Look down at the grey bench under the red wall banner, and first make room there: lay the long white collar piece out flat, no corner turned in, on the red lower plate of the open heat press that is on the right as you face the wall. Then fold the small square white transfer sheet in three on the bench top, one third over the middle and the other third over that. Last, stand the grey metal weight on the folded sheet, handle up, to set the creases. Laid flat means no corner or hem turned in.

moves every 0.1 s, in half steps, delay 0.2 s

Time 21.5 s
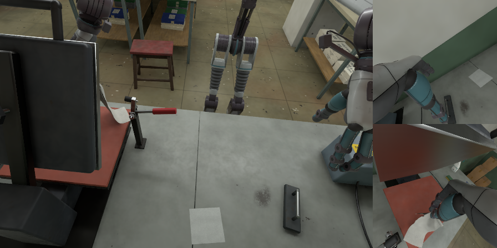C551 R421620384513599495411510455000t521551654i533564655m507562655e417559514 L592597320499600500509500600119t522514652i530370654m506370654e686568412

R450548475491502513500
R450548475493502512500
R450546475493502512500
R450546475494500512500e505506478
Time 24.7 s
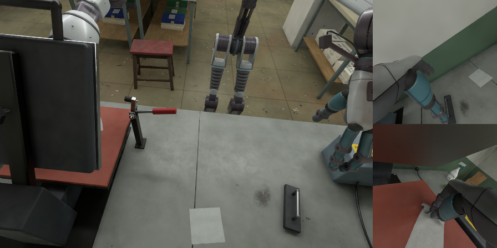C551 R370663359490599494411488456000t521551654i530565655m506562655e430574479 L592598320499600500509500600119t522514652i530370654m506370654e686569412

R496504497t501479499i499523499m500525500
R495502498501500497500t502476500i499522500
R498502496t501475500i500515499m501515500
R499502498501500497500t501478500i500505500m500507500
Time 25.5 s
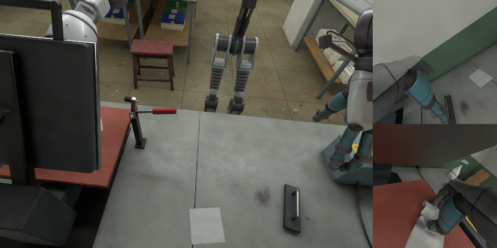C551 R369663359494600497410493456047t522522652i529589655m506589654e430575478 L592597320499600500509500600119t522514652i530370654m506370654e686569412

R496500500501500497500t500516500i500493499m500496499
R497502499501500497500t501526497i500487497m500493498
R496500497t501525496i500487497m500493498
R497486499497500499500t501513498i500493499
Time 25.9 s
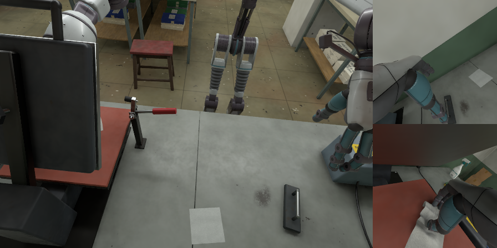C551 R369664359496600498410496456030t522533651i529582653m506585653e431575476 L592597320499600500509500600119t522514652i530370654m506370654e686569412

R499470503493500499500t499485504i500512503m500507502
R507458519486500498500
R516456530480500496500t499484503
R512470525485500496500
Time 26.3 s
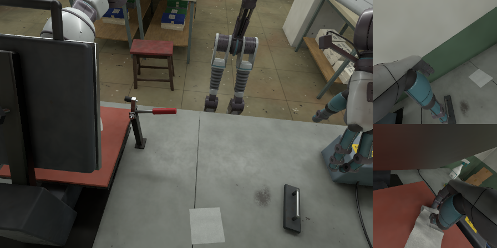C551 R369658359497600493410494456034t522532653i530586655m506587654e428573482 L592597319499600500509500600119t522514652i530370654m506370654e686568412

hold
R502504499
L499506494
hold
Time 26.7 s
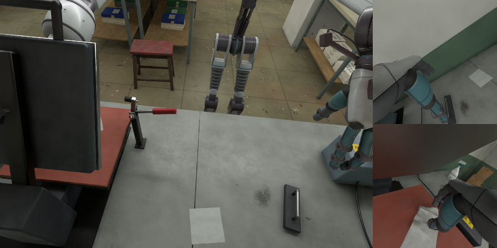C551 R371654362499599486410493457042t521527654i529589655m506589655e425571489 L592597320499600500509500600119t522514652i530370654m506370654e686569412

R499498503 L501498502
hold
R497500504
R498502501
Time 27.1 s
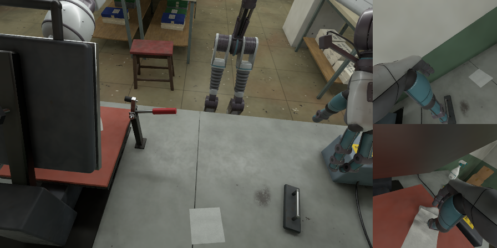C551 R371654362499599486410493457042t521527654i529589655m506589655e425571489 L592597320499600500509500600119t522514652i530370654m506370654e686569412

L499502498
hold
hold
R515500508502494499500
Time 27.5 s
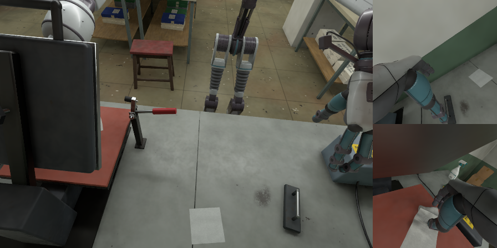C551 R371655362499599486410493457042t521527654i529589655m506589655e425571489 L592598319499600500509500600119t522514652i530370654m506370654e686569412

R533502513504486500500
R551502520505476502500e486484540
R565502525507470501500
R574500529507466501500
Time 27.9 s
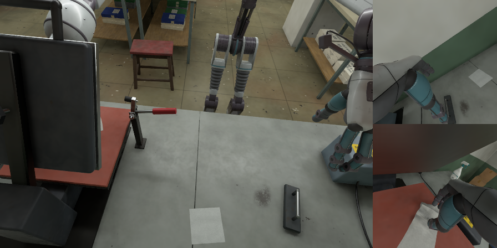C551 R375655364499599488413493451042t521527654i529589655m506589655e424570492 L592597320499600500509500600119t522514652i530370654m506370654e686569412

R579502531509464500500
R582502532509462500500
R581502530509462500500
R575504528509464500500
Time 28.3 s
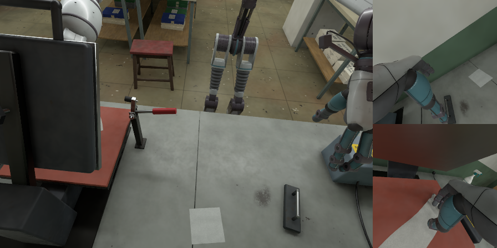C551 R393655372500600494431495428042t521527654i529589655m506589655e420567504 L592597320499600500509500600119t522514652i530370654m506370654e686569412

R567506526508468498500
R546516518505478497500
R525526510504488498500
R511530504e501500493
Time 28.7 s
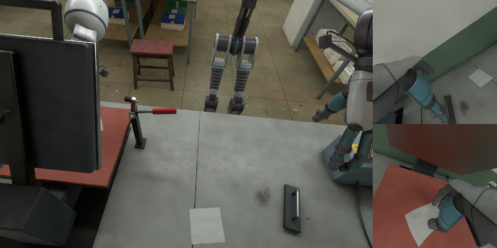C551 R406656377499600499448499415042t521527654i529589655m506589655e418566510 L592597320499600500509500600119t522514652i530370654m506370654e686569412

R503528501
R502524499
R505522502
R516514506
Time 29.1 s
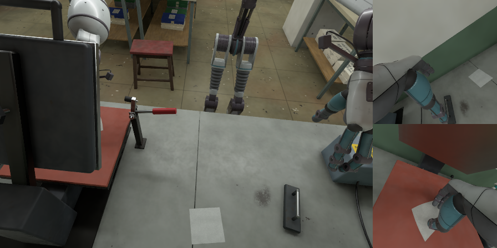C551 R407662378500600500450500414042t521527654i529589655m506589655e419566509 L592598319499600500509500600119t522514652i530370654m506370654e686569412

R525506510
R531504514
R531504514i501498499
R531504514
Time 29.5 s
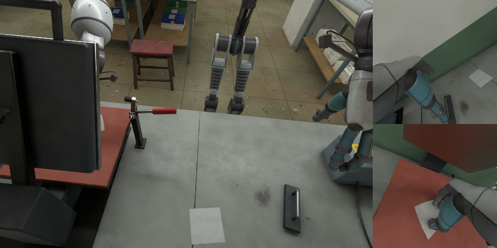C551 R412664379500600499450499414043t521527653i529591655m506589655e418567510 L592597320499600500509500600119t522514652i530370654m506370654e686569412

R531504514t500499500
R529502515t501498500
R531502514t501497500
R531502514i500501500
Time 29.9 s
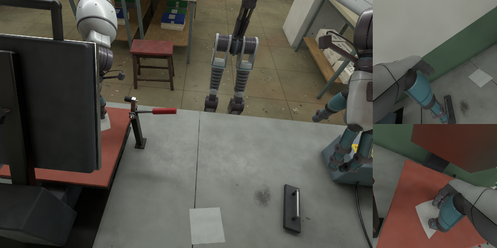C551 R417664382500600500450499414040t521529653i530589654m506589655e418567511 L592597320499600500509500600119t522514652i530370654m506370654e686569412

R531502514
R525496515
R518488514t501499500
R507472514
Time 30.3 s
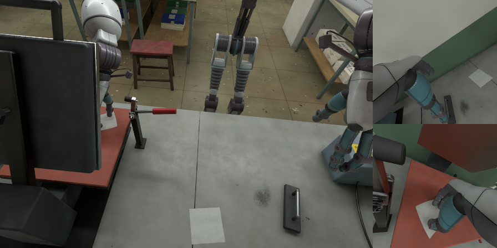C551 R424664385500600500450499414043t521526653i530589654m506590655e418566514 L592597320499600500509500600119t522514652i530370654m506370654e686569412

R499462516t500501500
R498460514
R497466512
R497480508
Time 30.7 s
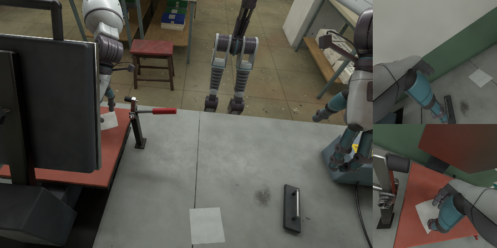C551 R425657388500600499450499414043t522526653i530589654m506589655e417564519 L592597320499600500509500600119t522514652i530370654m506370654e686569412

R499492503
hold
hold
hold
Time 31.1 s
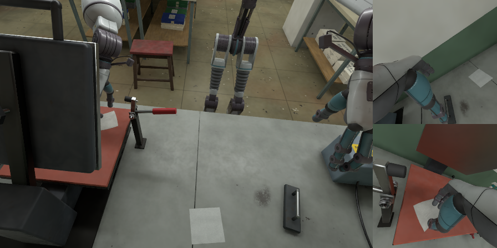C551 R425654389500600500450500414042t522527653i530589654m506589655e417564521 L592597319499600500509500600119t522514652i530370654m506370654e686569412

hold
R501500497
R501502497
R501502497
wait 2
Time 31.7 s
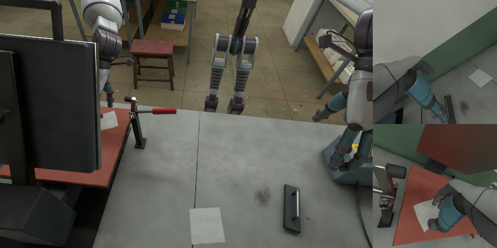C551 R425654389500600500450500414042t522527653i530589654m506589655e417564520 L592597320499600500509500600119t522514652i530370654m506370654e686569412

hold
Lm500501500
Li498500500m500518500
Li495500500m500549485
Li493500499m502566457
